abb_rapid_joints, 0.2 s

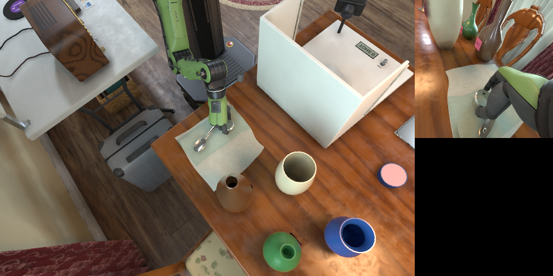R joints 29 21 103 -99 47, 587 -328 40, 14 11 -98, 66 -75 0, 23, tips 15 19 124, 16 70 125, 6 45 63, -10 42 56. Torso joints 553. Camera 950 -541 983, -37 12 -92, 61 78 -14
MoveAbsJ [29.0,21.4,102.9,-99.4,47.4], vmax, fine, tool0;
g_MoveTo 23.0;
Set_thumb [14.9,19.4,124.1];
Set_index [15.6,70.3,125.4];
Set_middle [6.2,44.6,63.3];
Set_ring [-9.9,42.1,56.1];
Set_torso [552.8];

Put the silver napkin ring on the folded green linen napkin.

MoveAbsJ [27.5,21.5,102.3,-97.6,47.8], vmax, fine, tool0;
g_MoveTo 7.6;
Set_thumb [15.8,31.0,122.1];
Set_index [17.0,59.5,122.7];
Set_middle [6.2,44.1,63.3];
Set_ring [-9.9,41.3,56.5];
